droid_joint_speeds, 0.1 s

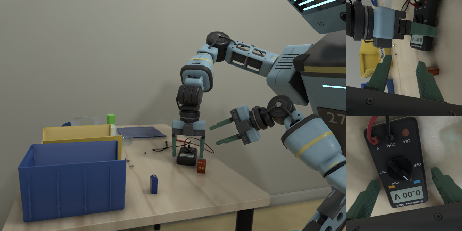R joints -21 129 28 110 103 -53 -13, 482 -349 749, 0 1 -100, -82 57 1, 83. L joints 72 -11 -67 105 4 -72 121, 438 -245 841, 57 -68 -47, -30 36 -88, 40. Torso joints 296. Camera 945 427 1047, -45 -87 -18, -89 45 4

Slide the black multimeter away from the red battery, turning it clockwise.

[-0.04, 0.02, 0.01, -0.03, 0.00, 0.02, 0.00, 0.24, 0.00, 0.00, 0.00, 0.00, 0.00, 0.00, 0.00, 0.64, 0.000]
